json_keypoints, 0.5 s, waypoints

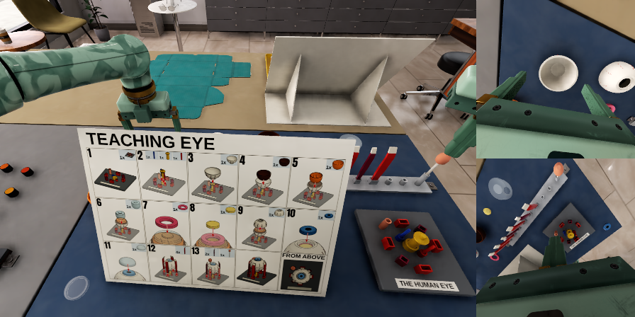R 455 -353 223, 0 -2 -100, -57 -82 1, 0. L 630 238 80, -1 0 -100, 12 -99 -1, 110. Base. Camera 181 2 487, 67 2 -74, 3 -100 0
{"right": {"points": [454.7, -351.5, 343.3, 460.7, -345.1, 223.2, 449.3, -361.6, 223.4]}, "left": {"points": [631.2, 237.7, 200.1, 638.2, 173.8, 79.8, 622.6, 302.8, 80.5]}, "base": [0.0, 0.0, 0.000]}

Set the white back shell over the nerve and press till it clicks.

{"right": {"points": [455.0, -351.7, 343.0, 460.9, -345.3, 222.9, 449.5, -361.7, 223.1]}, "left": {"points": [638.1, 232.8, 169.5, 644.2, 169.5, 48.7, 628.8, 298.6, 50.2]}}
